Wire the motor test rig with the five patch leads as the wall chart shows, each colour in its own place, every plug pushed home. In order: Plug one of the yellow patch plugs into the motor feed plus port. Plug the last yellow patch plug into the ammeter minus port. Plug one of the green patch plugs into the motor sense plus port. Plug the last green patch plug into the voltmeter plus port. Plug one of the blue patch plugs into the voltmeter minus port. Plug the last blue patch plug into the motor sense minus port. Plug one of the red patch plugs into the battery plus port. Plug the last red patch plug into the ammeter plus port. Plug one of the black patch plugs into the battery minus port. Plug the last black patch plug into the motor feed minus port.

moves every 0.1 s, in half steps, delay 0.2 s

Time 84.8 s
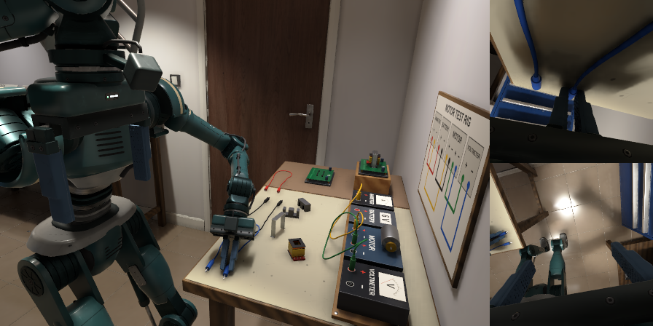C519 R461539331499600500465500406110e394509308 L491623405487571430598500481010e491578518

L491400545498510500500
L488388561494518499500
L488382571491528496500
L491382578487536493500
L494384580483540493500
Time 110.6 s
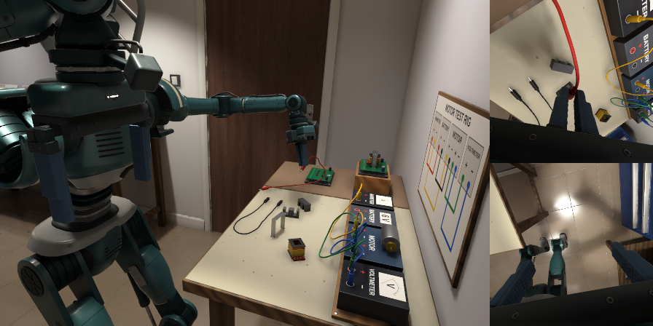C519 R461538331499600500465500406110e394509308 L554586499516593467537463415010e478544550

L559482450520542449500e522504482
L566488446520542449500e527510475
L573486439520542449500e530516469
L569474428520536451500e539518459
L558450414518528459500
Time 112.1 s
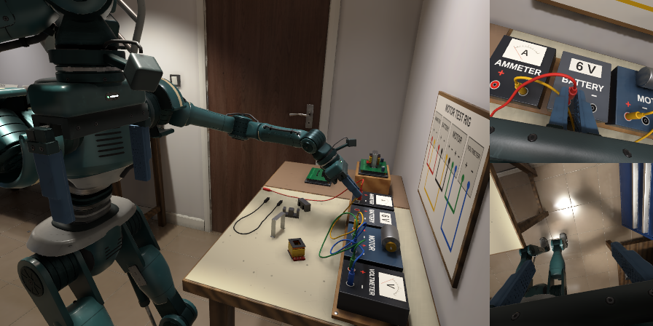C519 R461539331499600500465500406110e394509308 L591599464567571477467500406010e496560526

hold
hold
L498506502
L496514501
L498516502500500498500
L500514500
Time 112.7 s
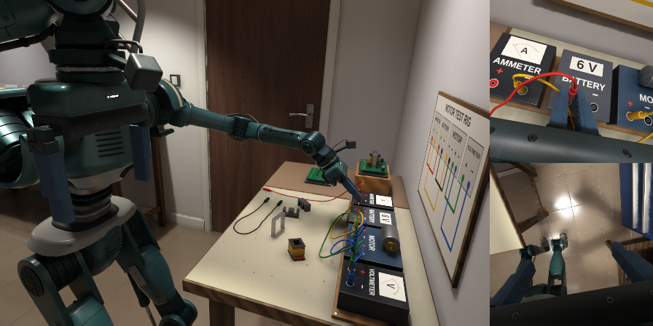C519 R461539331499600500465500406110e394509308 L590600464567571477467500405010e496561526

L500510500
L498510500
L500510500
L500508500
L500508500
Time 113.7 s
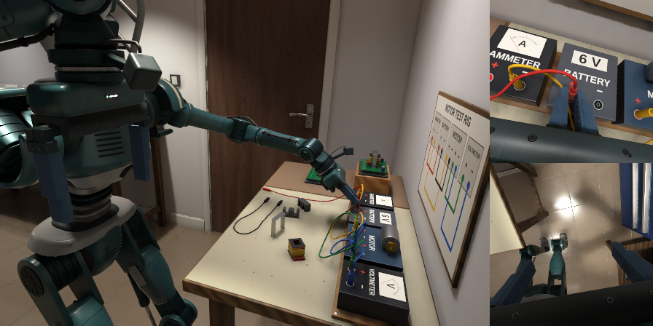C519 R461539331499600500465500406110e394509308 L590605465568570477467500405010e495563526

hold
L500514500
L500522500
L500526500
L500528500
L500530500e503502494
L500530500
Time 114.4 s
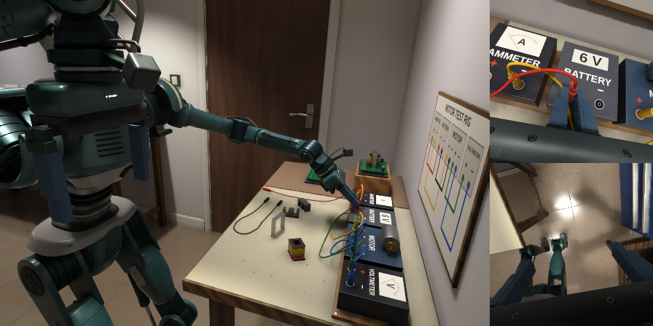C519 R461538331499600500465500406110e394509308 L590606465568569476467500405010e495563526

L500516500
L500508500
hold
hold
hold
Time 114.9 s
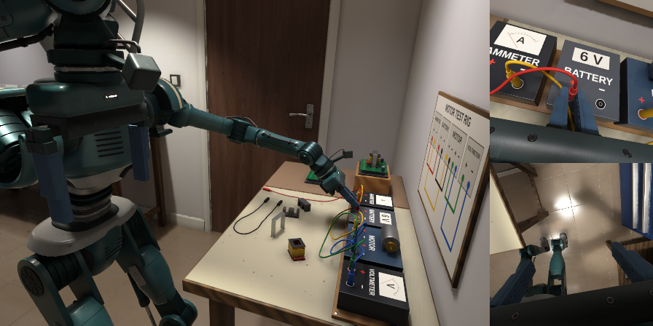C519 R461539331499600500465500406110e394509308 L590607464568569476467500405010e495563526

L500502500
L500498500
L500496500
L500496500500500500512
L500496500500500500500
L500496500
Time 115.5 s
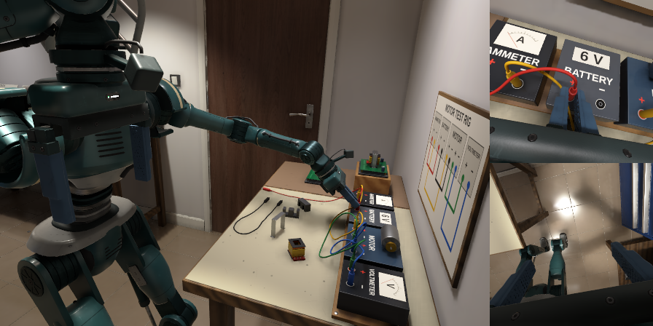C519 R461539331499600500465500406110e394509308 L590607464567570477467500405010e495563526

hold
hold
hold
L478478508
L456456518502500502500
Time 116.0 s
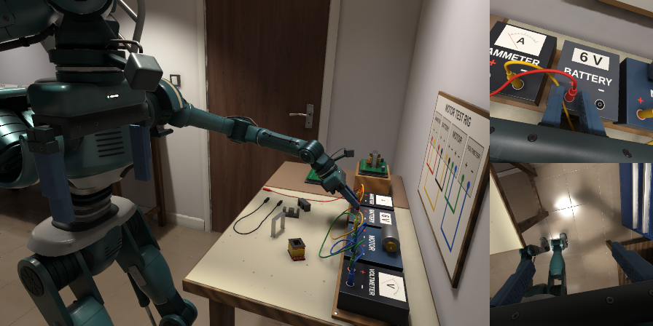C519 R461538331499600500465500406110e394509308 L590606464567570477467500405022e496562526

L439442533506502509500
L430440545510502520508
L428450557516504534500
L428466563520506543500
L434480565522508545500
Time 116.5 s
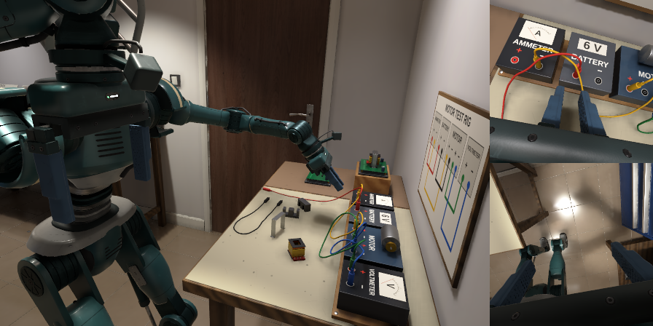C519 R461539331499600500465500406110e394509308 L576594473559578480467502406026e491556536

L441490562524508545500
L448496559523506547500
L452500558523506547500
L454504556523506547500e518486483
L455506554523506547500
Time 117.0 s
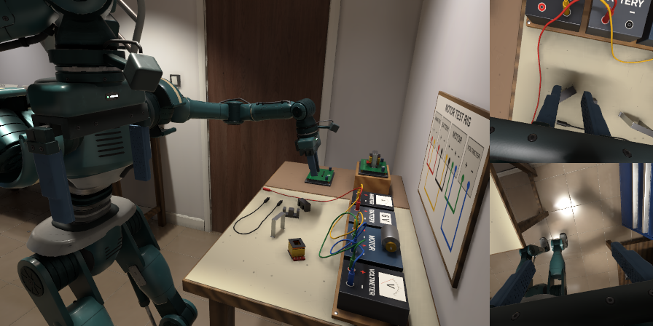C519 R461539331499600500465500406110e394509308 L560590489521598496459505409030e490548539

L457510555524508545500
L457514553524508545500
L457518555524506545500e516492481
L459522555524506545500e518476481
L455528561524506545500e516468483
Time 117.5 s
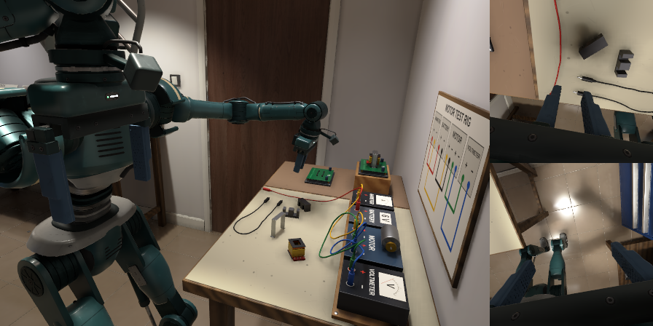C519 R461539331499600500465500406110e394509308 L548593504479596517451505413030e494547535

L455534563522506543500e516472483
L458542559519504536500e511492486
L463548552515504529500e511510486
L475548534510504520500e509512483
L486544520506502509500e511510484
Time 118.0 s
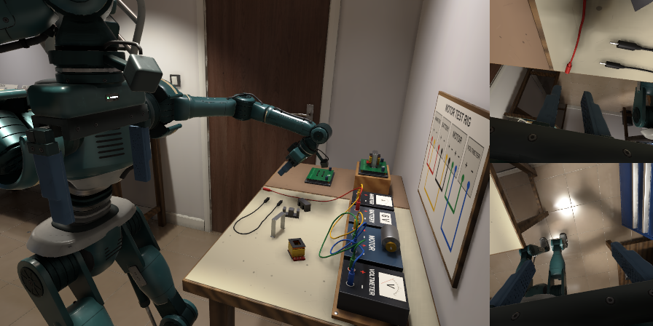C519 R461539331499600500465500406110e394509308 L536602520446576536446501416030e498541530

L494526509e508506491
L500508502500500500500e503500496
hold
hold
L489508506
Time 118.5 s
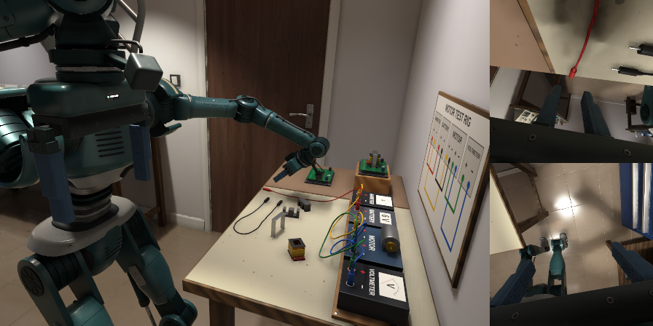C519 R461538331499600500465500406110e394509308 L533609524441571539444500417030e500543527

L479518514
L471526521500502500500
L469532522
L472536519500502500500
L477536514
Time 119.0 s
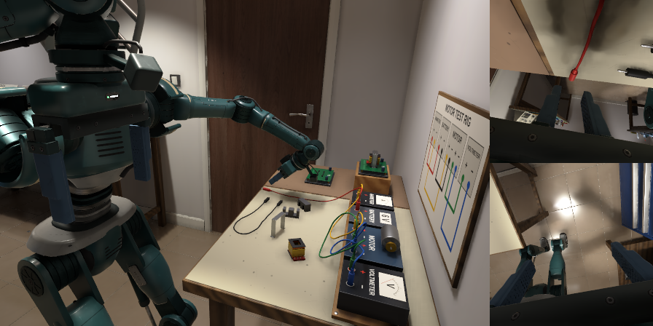C519 R461539331499600500465500406110e394509308 L528614527442571540444500417030e498544531

L486532509
L493528507
L496522501
L498514500
hold
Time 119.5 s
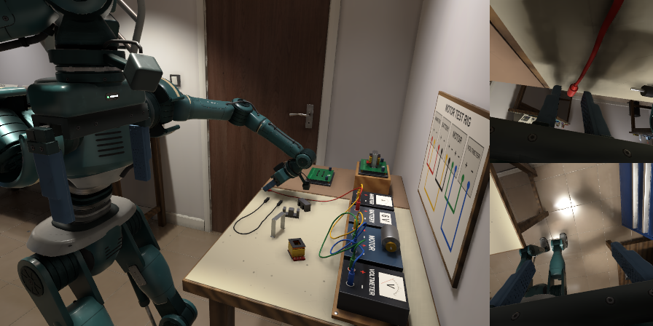C519 R461539331499600500465500406110e394509308 L524623530442571540443500418030e495547534

hold
L500506500
hold
hold
L500504500
L500502500500500500470
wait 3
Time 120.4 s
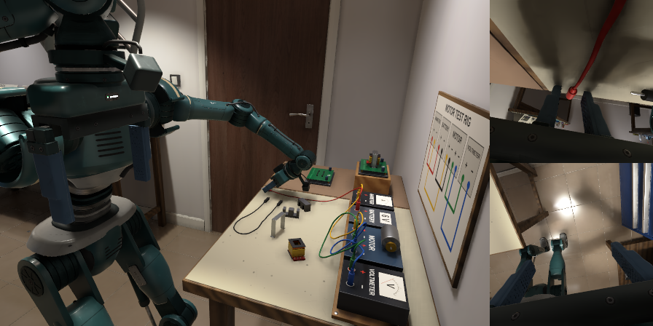C519 R461539331499600500465500406110e394509308 L524623530442570541443500418027e495547533

hold
hold
L502498500
L506476499
L513450494498500498500
L529430485494500491500
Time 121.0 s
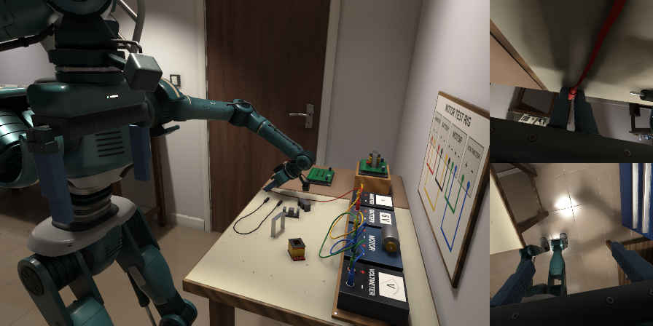C519 R461539331499600500465500406110e394509308 L524623530442570540443500418010e495547533

L547422477489498482500
L567424468485496471500e501460504
L578430464481494462500
L581440463478492457500
L576452464476492457500
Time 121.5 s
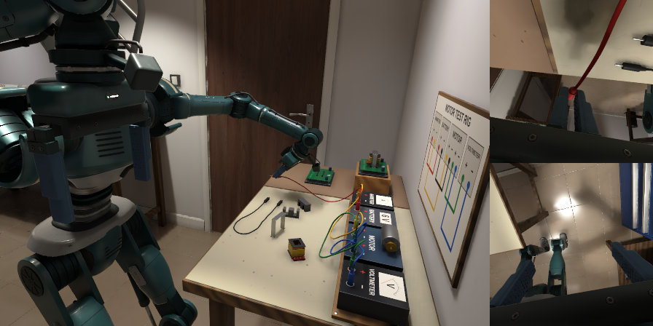C519 R461539331499600500465500406110e394509308 L535605525452581534444502417010e495539536

L576460464476494455500
L576466464476494455500
L574472466474494454500
L574474466474494454500
L576478464476494455500e490496510
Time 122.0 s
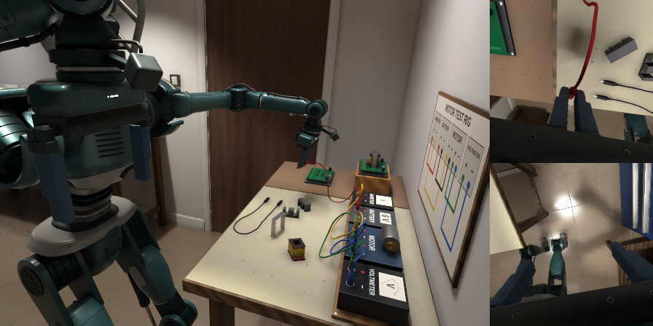C519 R461538331499600500465500406110e394509308 L556592516489599512452505413010e493534538

L579482462476494455500e492498509
L585486460475494452500e499506504
L592492457474494454500e505512495
L599504454476494457500e516518479
L601518453478494459500e527522469
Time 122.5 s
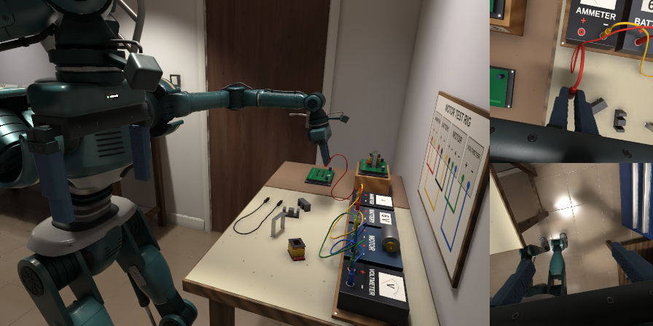C519 R461538331499600500465500406110e394509308 L578586506531594490459504409010e491534540

L583540463484494466500e523530468
L558556475491496476500e518536471
L533560486494498487500e511530478
L513554494497500495500
L502532498498500498500
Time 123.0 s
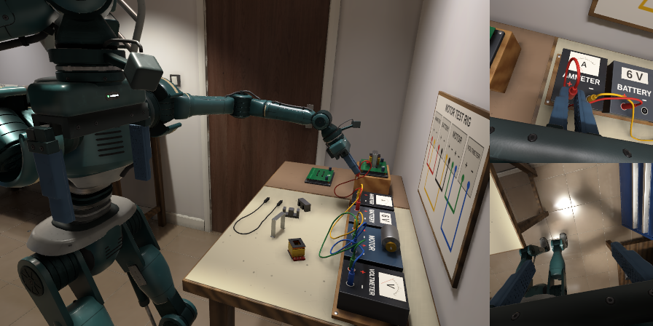C519 R461538331499600500465500406110e394508307 L601592495561576477464501407010e497541532

hold
hold
hold
L500504500500482500500
L502508500500464500500
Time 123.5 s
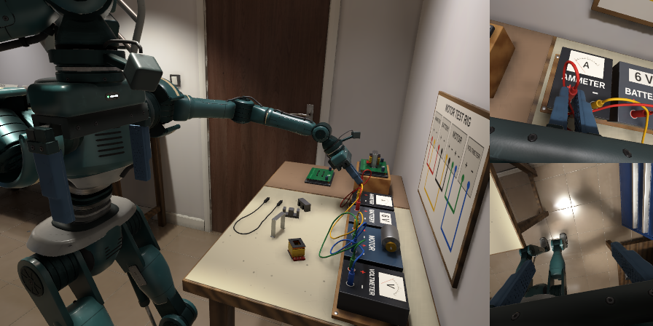C519 R461538331499600500465500406110e394509308 L603599495563574476465500406010e498544531

L500508498502458500500
L498510500502460500500
L500508500500462498500
L500504500500468498500
L500502500500482500500
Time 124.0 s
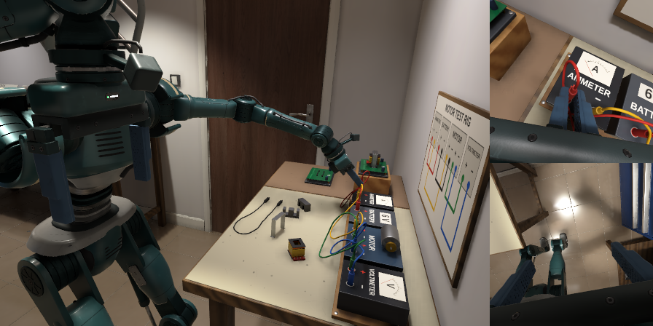C519 R461539331499600500465500406110e394509308 L602601494567574495492501400010e499543528

hold
hold
L498504500500484500500
L496506501500470500500
L498508500500478500500
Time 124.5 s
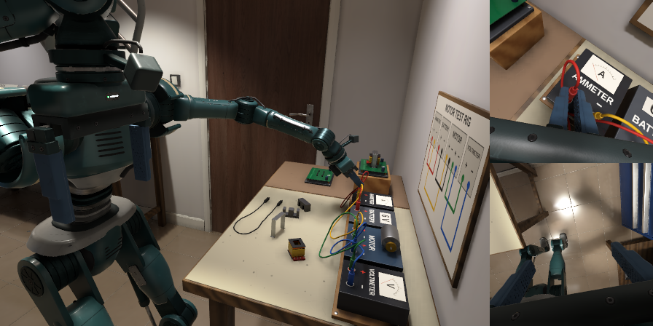C519 R461539331499600500465500406110e394509308 L603602495567574505507501400010e501544526

L500508500
L500508502e503496496
L500508500
L498510500
L498512500
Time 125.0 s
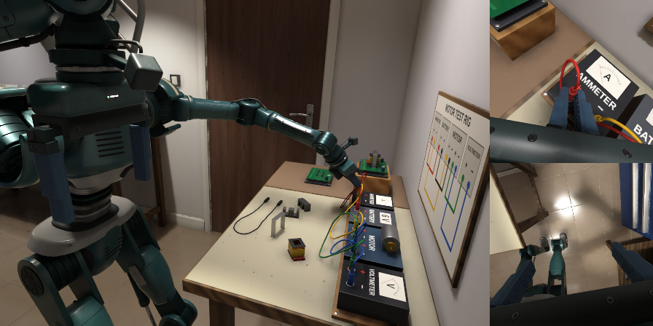C519 R461538331499600500465500406110e394509308 L602604495566574515521500402010e502544523

hold
hold
hold
L500514500
L502522500
L502526500
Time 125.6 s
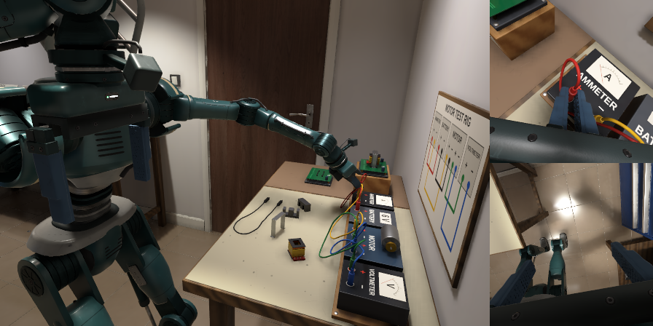C519 R461539331499600500465500406110e394509307 L602604495566573515521500402010e502545522

L500530500
L500532500
hold
L500524502
L500518500
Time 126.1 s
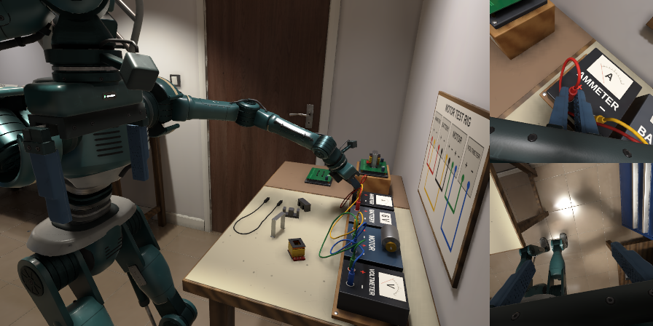C519 R461538331499600500465500406110e394509307 L602606495567572515522500402010e503546522

L500516500
hold
hold
L500508500
L500502500499500504510
L500500500500500502508
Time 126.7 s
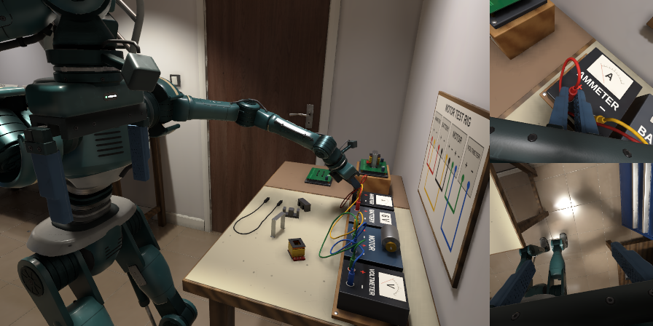C519 R461539331499600500465500406110e394509307 L602606495567573515522500402010e503546522

hold
hold
hold
L498500500501500496500
L498500500502500490482
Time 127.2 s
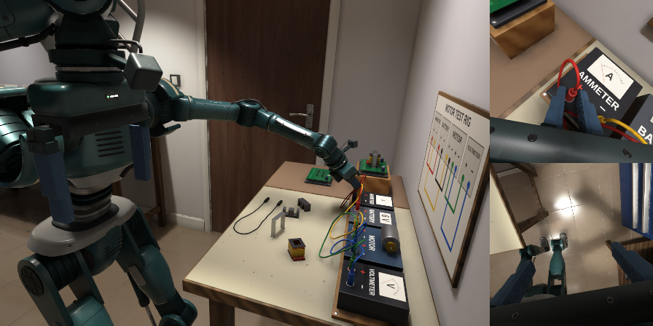C519 R461538331499600500465500406110e394509307 L602606495566573515522500402018e503546522

L498500502
hold
hold
hold
hold
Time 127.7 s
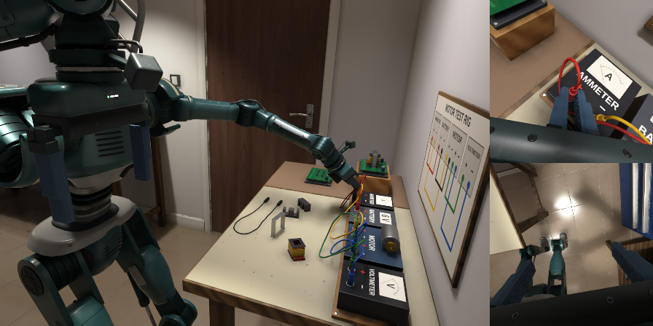C519 R461539331499600500465500406110e394509308 L602606495569570515521500402010e502546523

L500506500
L500512500
L500518502500500500500
L502526502
L502528502
hold
L500512500
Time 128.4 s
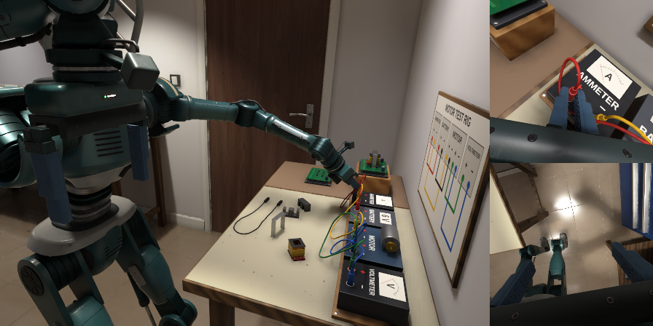C519 R461538331499600500465500406110e394509307 L602606495571569515522499402010e502547523

L500506502
hold
L500504500
hold
hold
